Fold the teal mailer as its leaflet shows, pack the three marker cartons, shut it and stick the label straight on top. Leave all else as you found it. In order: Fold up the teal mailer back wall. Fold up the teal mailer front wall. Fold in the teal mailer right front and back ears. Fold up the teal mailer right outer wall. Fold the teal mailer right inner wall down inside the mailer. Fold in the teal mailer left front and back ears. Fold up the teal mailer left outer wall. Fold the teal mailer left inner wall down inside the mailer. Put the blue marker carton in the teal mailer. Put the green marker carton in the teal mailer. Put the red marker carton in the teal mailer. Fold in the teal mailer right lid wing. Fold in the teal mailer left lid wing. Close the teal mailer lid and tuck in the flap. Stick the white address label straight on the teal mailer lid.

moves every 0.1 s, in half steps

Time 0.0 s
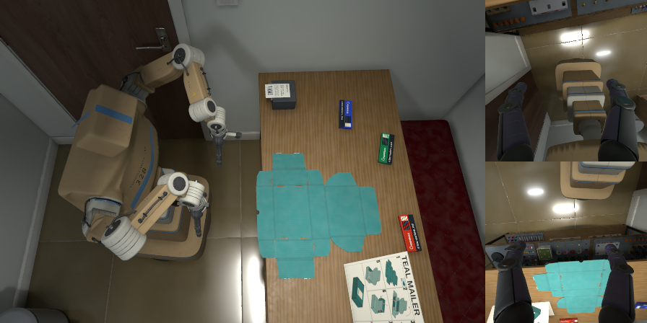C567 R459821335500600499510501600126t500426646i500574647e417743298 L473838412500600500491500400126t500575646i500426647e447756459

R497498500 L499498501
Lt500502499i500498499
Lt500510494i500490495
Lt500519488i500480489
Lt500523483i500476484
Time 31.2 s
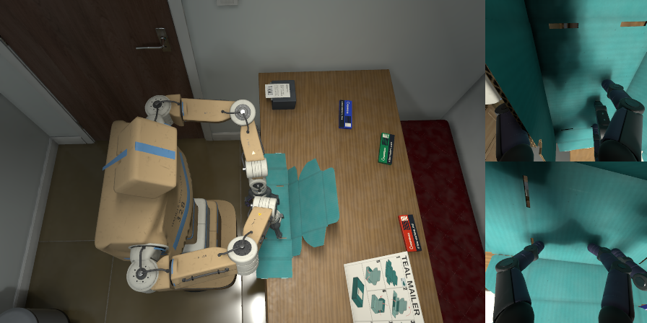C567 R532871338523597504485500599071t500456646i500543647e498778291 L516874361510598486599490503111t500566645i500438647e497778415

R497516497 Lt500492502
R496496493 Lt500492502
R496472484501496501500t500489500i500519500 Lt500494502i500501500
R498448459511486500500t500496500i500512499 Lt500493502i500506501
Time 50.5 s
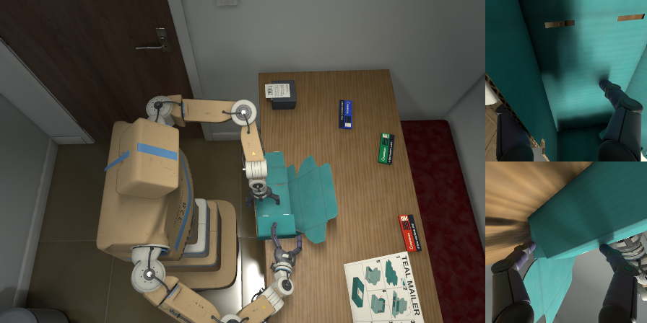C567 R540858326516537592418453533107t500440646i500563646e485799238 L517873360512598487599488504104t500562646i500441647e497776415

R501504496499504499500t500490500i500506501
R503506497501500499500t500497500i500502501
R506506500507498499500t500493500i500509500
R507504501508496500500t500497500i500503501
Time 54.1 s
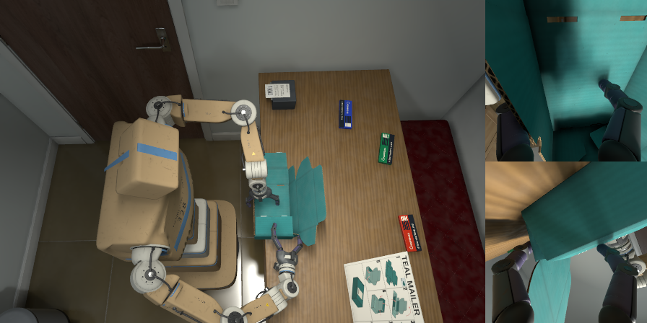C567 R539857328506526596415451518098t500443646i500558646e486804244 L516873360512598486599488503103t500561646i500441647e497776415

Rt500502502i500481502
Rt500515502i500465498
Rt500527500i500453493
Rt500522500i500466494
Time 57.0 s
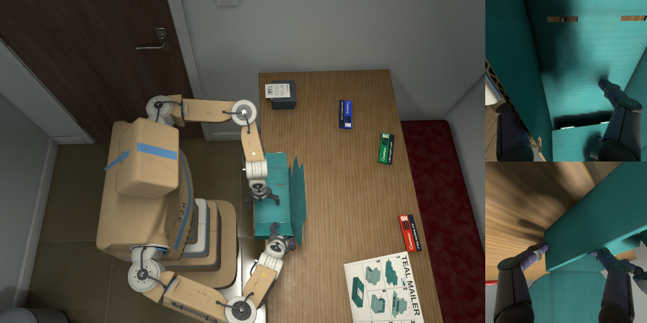C567 R537863326526583550431480570053t500465645i500535646e495777250 L516873360512598486599488503103t500562646i500441647e497777415

R485502507480528512500t500526492i500464488
R482504510479532510500t500517495i500481494
R479504513479536510500t500518496i500486497
R476504513480540509500t500506499i500499500
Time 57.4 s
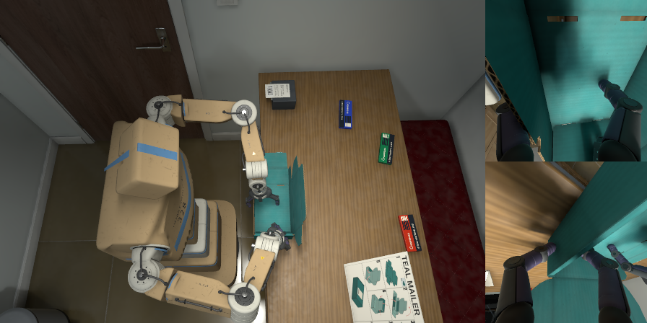C567 R535865326529591530451487586020t500476643i500513641e498774260 L516873360512598486599488503103t500561646i500441647e497777415

R475508512482542510500t500498501i500505502e514490578
R476512510482542510500t500498500
R480512509480544509500t500498502i500511505
R483512506480542506500t500498502i500504504
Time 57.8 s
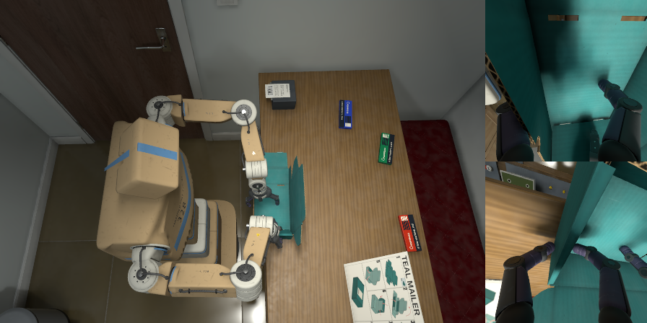C567 R531867327530595509480497598029t500474644i500519644e500773275 L516873360512598486599488503103t500561646i500441647e497778415

R483512503482538504500t500505500i500492499
R489506500487526504500t500513496i500479493
R494502500494512503500t500517494i500474489
R497498497503502500500t500524489i500469483
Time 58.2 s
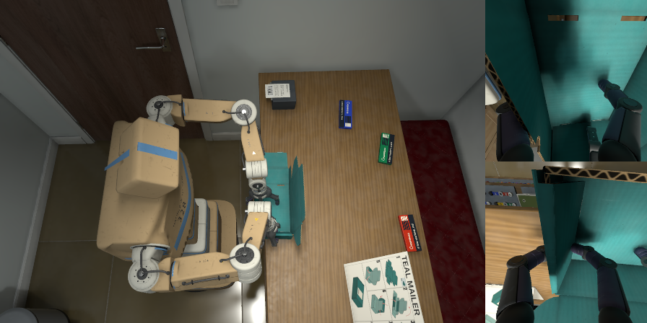C567 R529868327528596495499506600020t500478644i500514644e499775286 L516873360512598486599488503103t500561646i500441647e497778415

R496496493508500500500t500523490i500472485
R496494490514500500500i500472485
R497494492520500500500t500524490i500470484
R499492493523500500500t500522491i500476487
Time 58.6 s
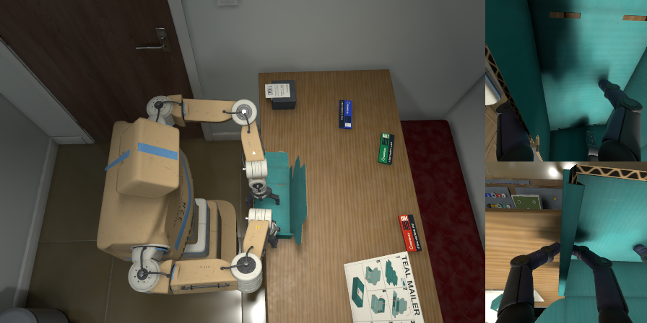C567 R529869325528596503499497600003t500486642i500505641e500775277 L517873360512598486599488503103t500561646i500441647e497777415

R498492490523500500500t500521491i500476487
R499490493517500500500t500521490i500472484
R499490493t500521489i500469481
R497490494500500500500
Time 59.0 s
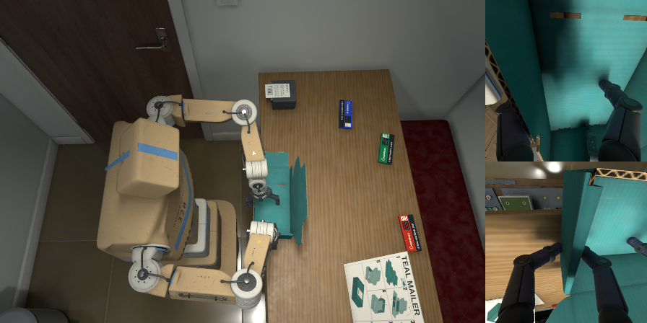C567 R529868324528595515499485599003t500488643i500508644e499776268 L517873360512598486599488503104t500562646i500441647e497777415

R499490496t500521489i500468479
hold
hold
R499494496503500500500 L497504511500504506500
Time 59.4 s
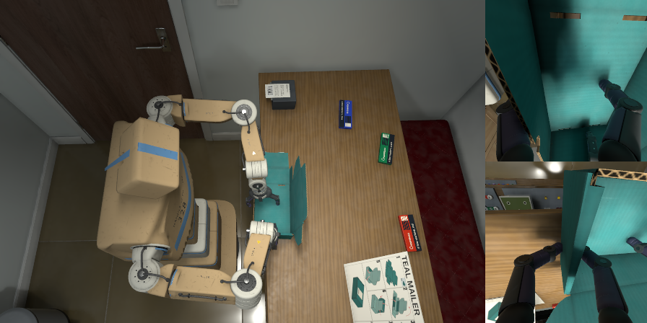C567 R529867324528595514499486599003t500488643i500508644e499776268 L517873360512598486599488503104t500562646i500442647e497777415

R497494494507500499500t500516492i500474485 L497500517500508506500t500499501i500499500
R497494494508500500500t500512495i500479489 L493484516t500501501i500496500
R499496496507500499500t500509496i500482491 L487464507
R499496499t500506498i500487495 L487438499500500503500t500501500
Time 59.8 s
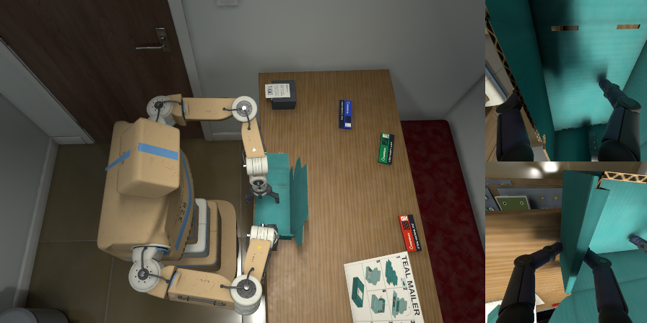C567 R529867323528594519499481598004t500488644i500508644e499776263 L516870362510598486599490499107t500563646i500439647e497775418

Rt500501500i500495499 L490420496t500496500i500504500
R496496501501500501500t500499500i500497499 L496410487496500501500t500495500
Ri500498499 L504412479490500504500t500495500i500503500
Rt500502500i500496499 L521430456477502506500t500492500i500505500
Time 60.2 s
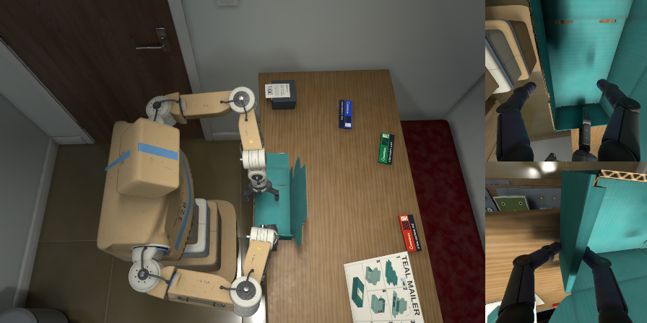C567 R529867324528594520499480598007t500485645i500509645e499776262 L515855360510598484599490500100t500559646i500442647e496765420

R500498500i500497499 L535448433465504507500t500499500
L539472420459504508500t500500499i500503500e504520504
Ri500496499 L536484415458504506500t500493500i500511500
R497500500t500503499 L529496411460504503500t500490500
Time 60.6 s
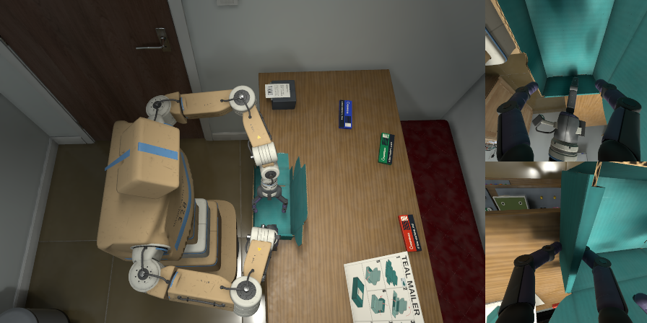C567 R529867324528594520499480598007t500486645i500509646e499776263 L523846344503591458600496499090t500554646i500447647e496767420

R497504500 L523504411463502500500t500490500
R497504500 L518514425470500499500t500501500i500502500
R497502500 L512518448479500499500t500503500i500502500
Rt500503499i500495498 L505514472487500499500t500501500
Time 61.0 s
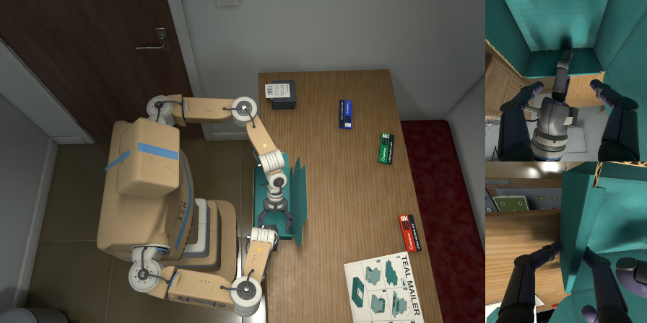C567 R529868324528594520499480598006t500486645i500509646e499777263 L527848328502580440600497498077t500549646i500455647e497777415

Rt500504499i500493497 Lt500496500
Rt500505499i500492497 Lt500498500i500503500
Ri500491496 L499498501t500495500i500509499
Rt500506498i500490496 Lt500499500i500502500
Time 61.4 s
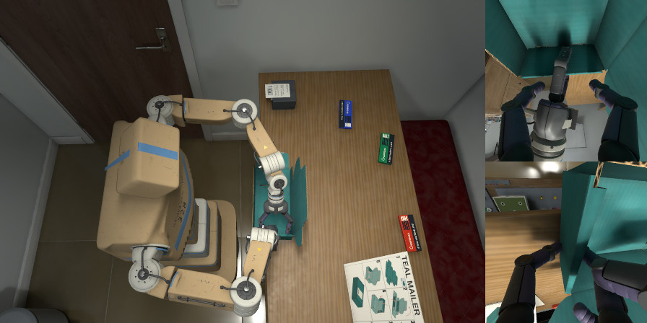C567 R529868323528594520499480598005t500487645i500509646e499777263 L528849326502579438600496498070t500546646i500459647e497778415

Rt500507498i500488495 Lt500499500i500497500
Li500495500
hold
L497496503
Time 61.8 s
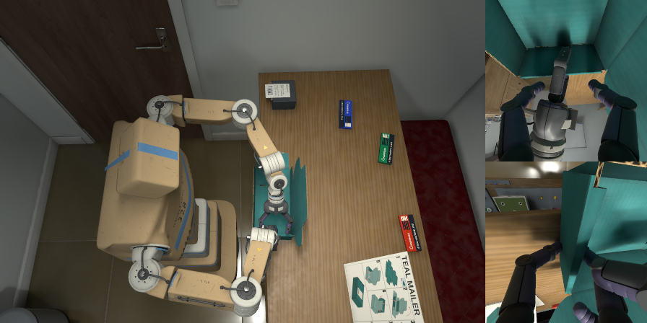C567 R529868323528594520499480598005t500487645i500509646e499777263 L528849326502579438600496498071t500545646i500457647e497778415

L496496504
hold
hold
hold
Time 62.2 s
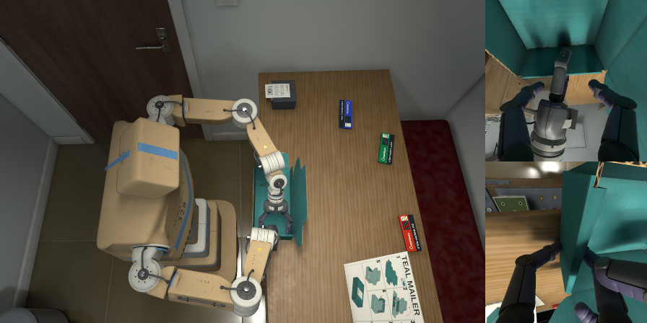C567 R529868323528594520499480598005t500487645i500509646e499777263 L527849327502579438600496498072t500545646i500456647e497778415

L499510496500500503500
L499524493499500507500
L497530494499500507500
L496526499500500503500
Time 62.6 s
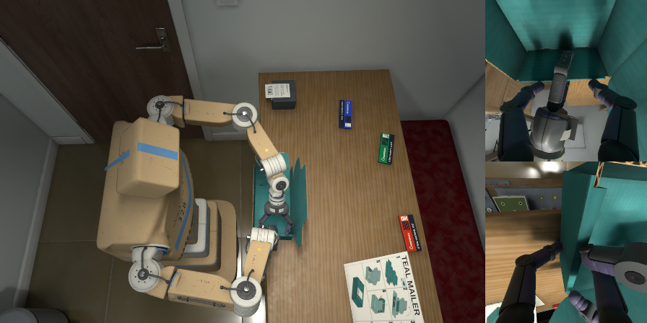C567 R529868323528594520499480598005t500487645i500509646e499777263 L528853325499578438600500498072t500545646i500456646e497781413

L497524503
L496530504
hold
Li500501502
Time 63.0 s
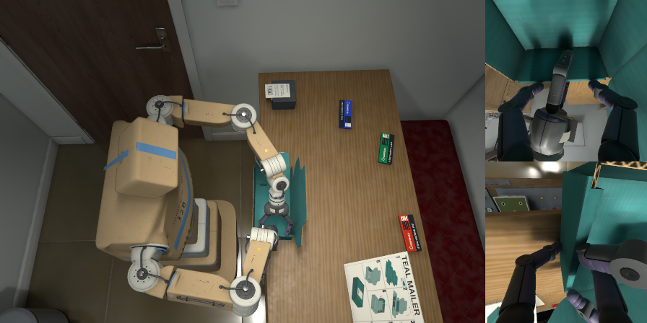C567 R529868323528594520499480598005t500487646i500508646e499777263 L528853325499577437600499498072t500545646i500455645e496782413

L496528504
hold
hold
L496524504
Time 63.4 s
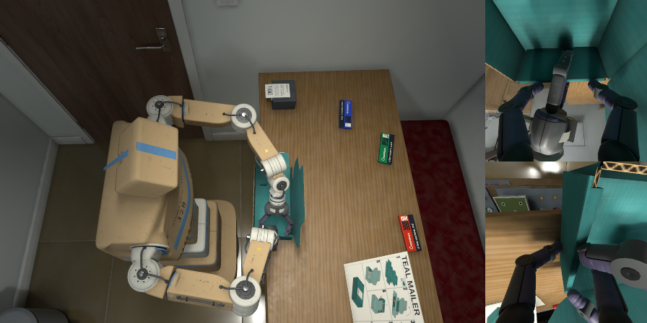C567 R529868323528594519499480598005t500487645i500509646e499777263 L528853325499577437600500498072t500544646i500455646e496782412

L496514504i500502503
Rt500504498i500491495 L494502503
Rt500501500i500497499 L496490501
R497496503t500499500i500501500 L496480501
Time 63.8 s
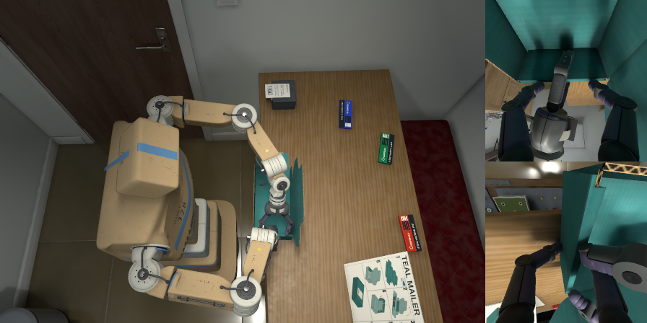C567 R529868323528594520499480598005t500487645i500509646e499777263 L528853325498578438600501498072t500545646i500456648e497781412

R497494503t500496500i500503500 L496480501i500501500
Rt500495500i500506500 Li500500499
R497494500t500488500i500514499 L496496501i500499498
Rt500492501i500511500
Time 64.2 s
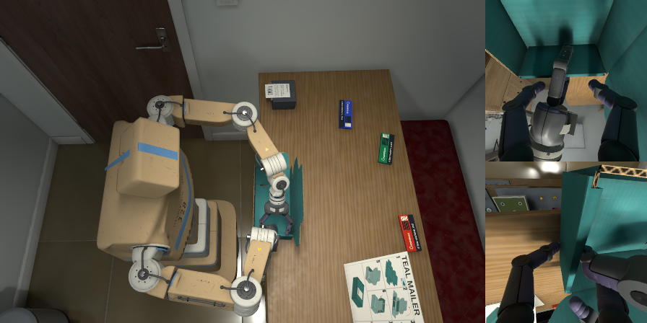C567 R529868324528594520499480598018t500481645i500515646e499777263 L528851326499579438600500498071t500545646i500457647e497780413

Rt500496500i500507500
Rt500501500
Rt500501500
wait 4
R497498500
hold
hold
L495488545503500500500t500501500i500498500
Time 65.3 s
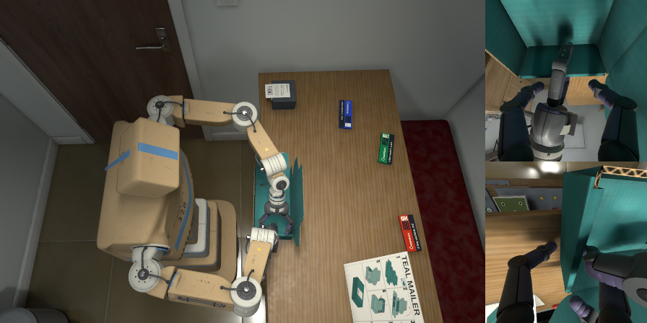C567 R529868323528594520499480598029t500477646i500522646e499777262 L527851325499579438600500498072t500545646i500456646e497780413

R496492501497500500500t500497500i500503500 L493480591506500500500t500505500i500495500
R493460504492500500500 L490478613
R492426506483498500500t500495500i500506500 L489482615503500500500t500505500i500495500
R493416510480498500500e501428548 L486488615504500501500t500506500i500493500
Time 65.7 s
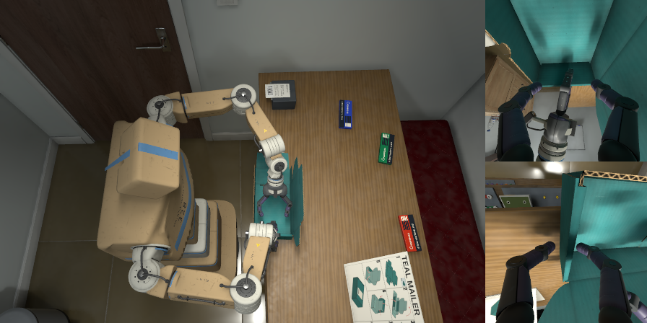C567 R528863323528595516499483599034t500474646i500524646e499771265 L526848343500580440600499499080t500549646i500452647e495776432

R497426517482496502500t500494500i500506500 L484492613i500495500e477484587
R506450528484494504500t500494500i500506500 L484496610503502500500t500509500i500490500e470484582
R515470539487490504500t500494500i500506500 L484496613503502500500t500504500i500496500e466484581
R516492546490488504500t500494500i500507500 L484498613t500512500i500489500
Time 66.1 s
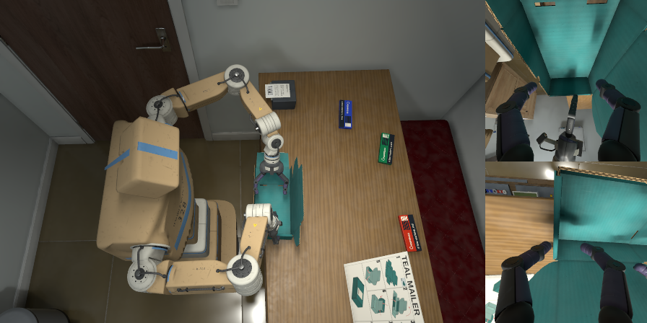C567 R529850328526596506495495600047t500467646i500531646e498762278 L524846366500581442600499498097t500557646i500444647e488773450

R515504548492488503500t500495500i500506500 L484498610t500503500i500497500
R509524542494492503500t500495500i500506500 L487500602t500510500i500488500
R506540537t500495500i500505500 L490502596t500502500i500496500
R502556530500498500500i500504500 L497508583499500501500t500512498i500487498
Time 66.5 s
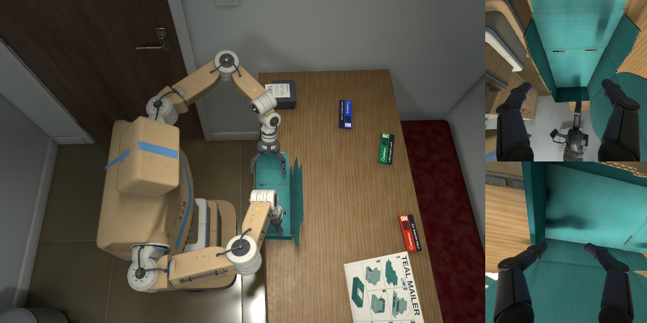C567 R532855338522597502488500599062t500460646i500539646e498765290 L521847391500581442600499498118t500568647i500433647e479772464

R500562525t500497500i500503500 L502516575496500501500t500504500i500497500
R499560521 L508524561490500502500t500514495i500487495
R497554517 L512528551489500500500t500502500i500498500
R499546510i500501500 L513530547486500500500t500512493i500487493
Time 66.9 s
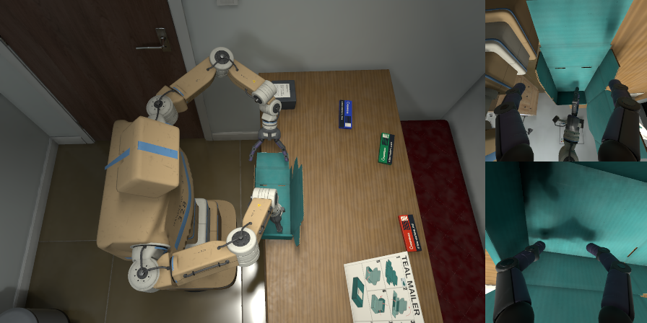C567 R532867343522597502488500599067t500458646i500541646e497775297 L523852405499578437600500498126t500579644i500423644e474776469

R499534501 L515530539486500500500t500499501i500500501
R497522497 L512534528486500500500t500511493i500489493
R496516496 L510534513484500499500t500501499i500498499
R496518496 L511536497482500499500t500513490i500486491
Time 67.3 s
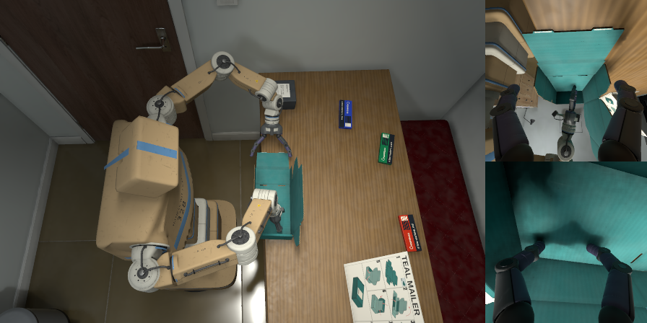C567 R533871344523597503488500599067t500457645i500541645e496778298 L525859411499570429600500498126t500586639i500416640e475782469

Ri500502502 L511536486483500500500t500501499i500498499
Rt500500501 L507532482486498500500t500512490i500487491
L504520484489498500500t500511491i500488491
Ri500503502 L501510490
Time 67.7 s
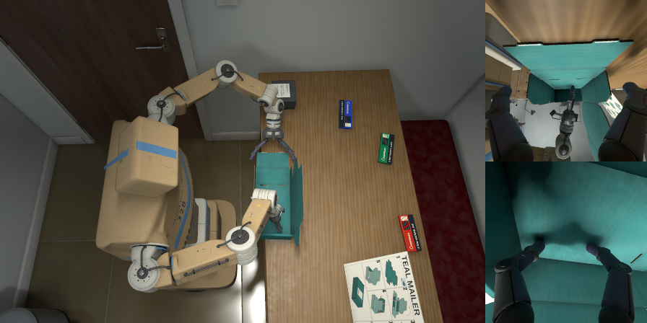C567 R533871344523597503488500599067t500457645i500541646e496778299 L527865408498562422600500498126t500597631i500404633e477789465

Rt500500501i500503502
Li500497498
Ri500504502
Rt500500501
Ri500504503
Ri500505503 L500496497
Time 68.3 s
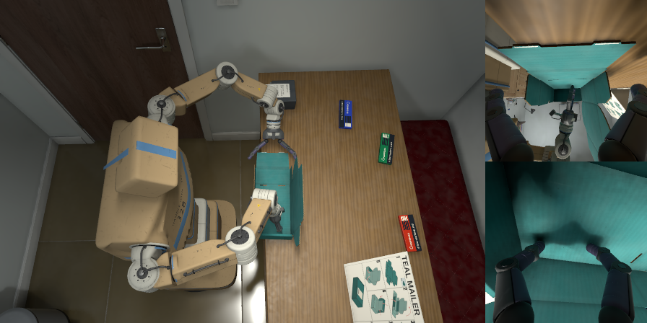C567 R533871344523597503488500599067t500457646i500541646e496778299 L527866408499562421600500498126t500601627i500398629e477790464

L501496496
Rt500500501
Ri500506502
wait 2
Ri500507502 L498508473
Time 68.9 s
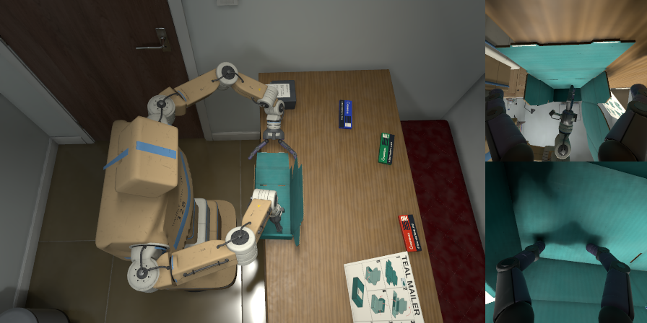C567 R533871344523597503488500599067t500457646i500541647e496778298 L528866407499562421600500498126t500601627i500398629e477790464

L498520451t500499500i500501501
L498524445
L498520453t500496503i500505503
Ri500508501 L500508475t500495504i500508506
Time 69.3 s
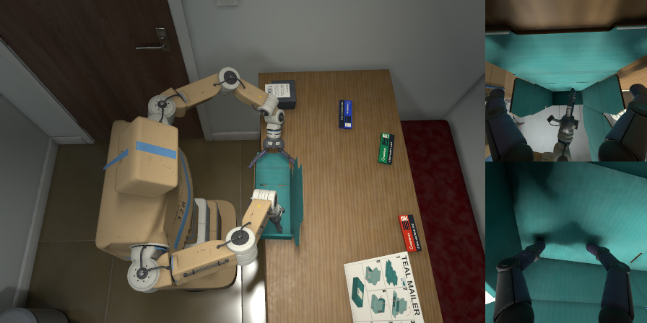C567 R533871344523597503488500599067t500458646i500541647e496778298 L528871398499562421600500498126t500600627i500400630e479794461

Rt500499500 L498498490t500495505i500504502
L499492501t500499501i500501501
Rt500498500i500508501 L500492503t500494504i500510506
L500492503t500485508i500525512
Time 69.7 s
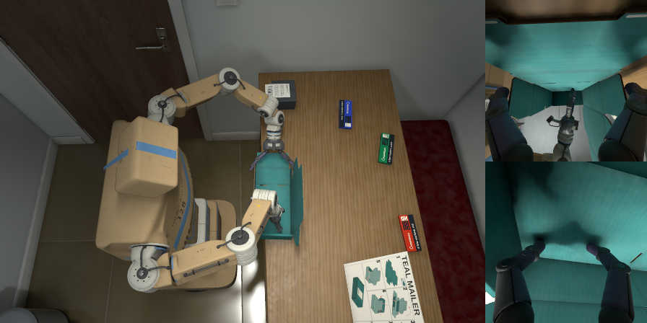C567 R533871344523597503488500599067t500458646i500541646e496778298 L528870397499562421600500498126t500595631i500405634e479794461

L499492501t500497503i500502500
Ri500509501 L499492501t500501501i500496497
Rt500498501 L499492501t500497504
L499492501t500497501i500510505
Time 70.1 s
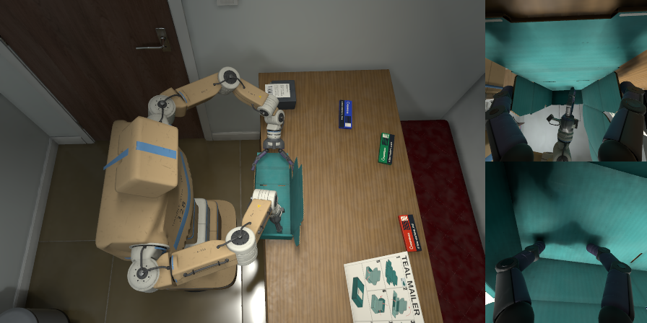C567 R533871344523597503488500599067t500458646i500541646e496778298 L528869398499562421600500498126t500589637i500410636e479793461

L499492501t500488506i500527512
Ri500510502 L499492501t500480507i500542513
L497492500t500475509i500545509
L499492499t500484505i500530504
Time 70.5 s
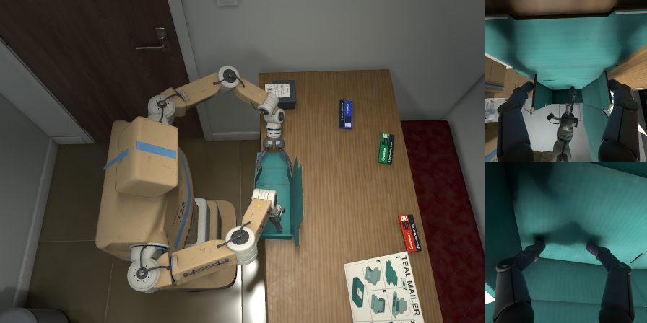C567 R533871344523597503488500599067t500458646i500541646e496778298 L528868398499562421600500498108t500570645i500445649e479792462

Lt500477507i500525502
Rt500497501 L500494500t500486505i500508500
L499494499t500494501i500500499
Ri500511501 L499492499t500507497i500495499
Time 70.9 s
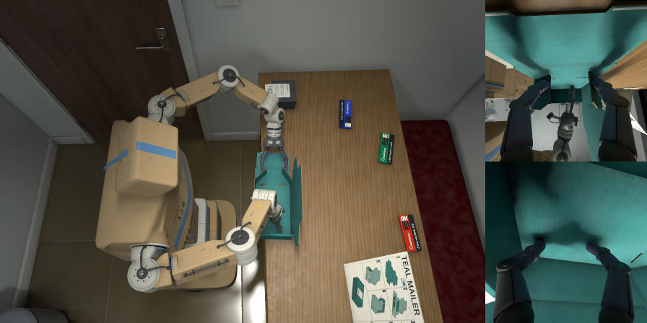C567 R533871344523597503488500599067t500458646i500541647e496778298 L528867399499562421600500498074t500553651i500462650e478792462

L499492499t500503497i500516497
L499492496t500488496i500516498
Ri500512501 Lt500490498i500511499
L499496496t500495499i500501500
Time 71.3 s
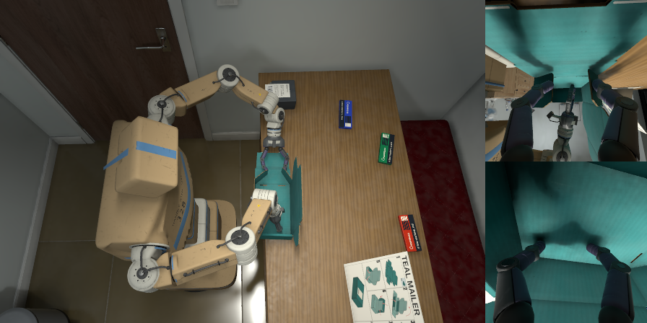C567 R533871344523597503488500599067t500458646i500542647e496778298 L528866398499562421600500498061t500549646i500472649e478791462

Rt500496500 L499496496t500492499i500513498
L497494494t500496499i500502499
Ri500512501 L499494493t500493499i500514497
Lt500498498i500499499
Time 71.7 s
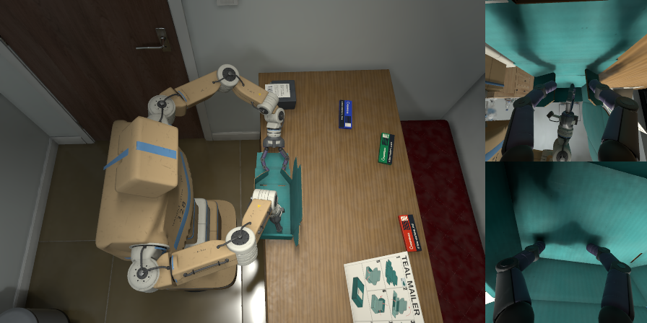C567 R533871344523597503488500599067t500458646i500541646e496778298 L528866398499562421600500498052t500546646i500477648e478791463

Ri500513501 L500494494t500492498i500514497
L499494493t500497498i500499500
Rt500496501 L497494492t500490498i500511498
L498496490t500499500i500494501
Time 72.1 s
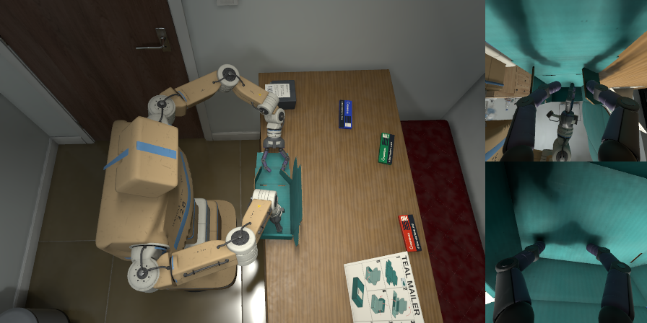C567 R533871344523597503488499599067t500458646i500542646e496778298 L528865397499562421600500498039t500540643i500485646e478791462

L498496490t500488499i500507500
Rt500495501i500514501 L497496489t500499500i500494501
L497494489t500489498i500508499
L498494487t500500501i500498500
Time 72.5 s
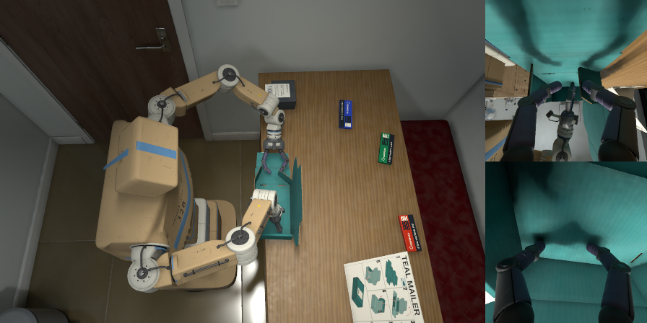C567 R533871344523597503488500599067t500458646i500542646e496778298 L528865395499562421600500498032t500534643i500485646e479791462

L498494484t500491499i500508499
L498494479t500500501i500500499
L498494473503500500500t500493498i500508498
Ri500515501 L498496465504500499500t500501500i500499500
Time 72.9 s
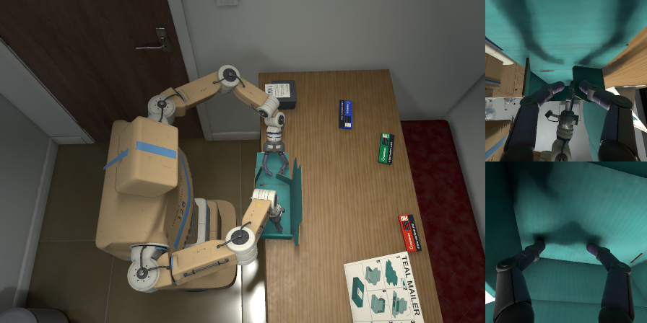C567 R533871344523597503488500599067t500458646i500542646e496778298 L528864392499562421600500498022t500529643i500490645e479791461

L497496460504500499500t500502500i500499501
Rt500494500 L497496458506500500500t500505501
L498498456506500500500t500497499i500507499
L498498456506500500500t500506501i500497500
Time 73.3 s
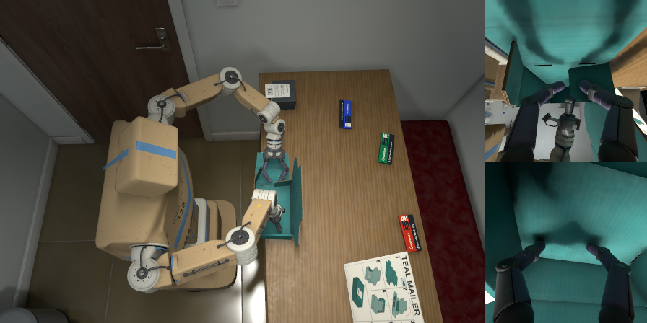C567 R533871344523597503488500599067t500458646i500542646e496778298 L528864383499565424600500498022t500529642i500491646e482791458

Ri500516501 L497500455506500500500t500497499i500506499e517494477
L498498456506500500500t500510502i500492501
L498498456507500499500t500497499i500506499
L498498465t500510502i500493501
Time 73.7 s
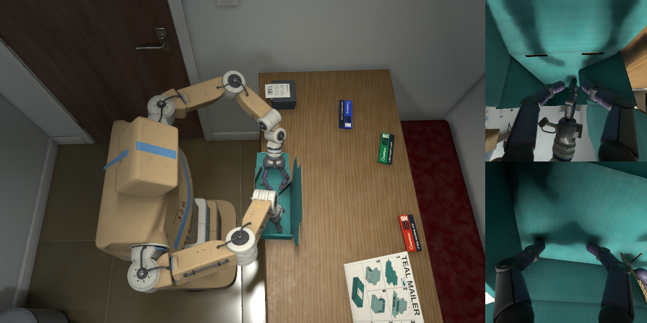C567 R533871344523597503488499599067t500458646i500542646e496778298 L527864374499568427600500498026t500533643i500490646e485790454

L500498480503500500500t500497499i500505499
L500496517500500500500t500510501i500492501
Rt500493501 L501494554494500500500t500495499i500506499
Ri500517500 L501490574492500500500t500508501i500493501
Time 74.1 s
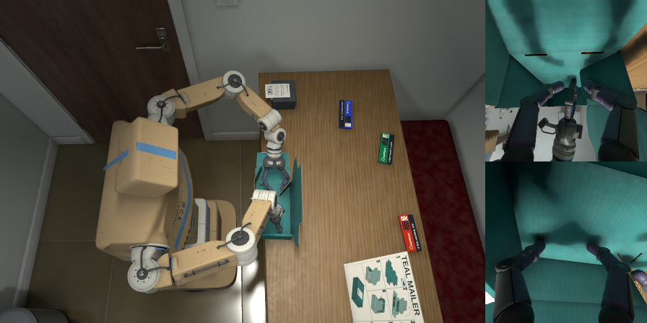C567 R533871344523597504488499599067t500458646i500542647e496778298 L527864377499568426600500498030t500536643i500489646e484790455

L499488575493498499500t500495500i500505499
L492486571494488494500t500506501i500492501
L482484567496476490500t500495499i500496500
L471484564497464486500t500513502i500473502
